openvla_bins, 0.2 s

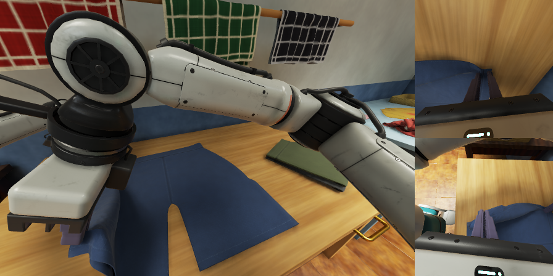R -202 145 213, -46 81 36, -20 -49 85, 4. L -361 109 567, 24 72 65, -62 -40 67, 20. Base. Head -8 30. Camera 1195, 0 -87 -50

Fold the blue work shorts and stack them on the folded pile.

128 128 128 128 128 128 4 129 129 127 128 128 128 30 128 128 128 128 128
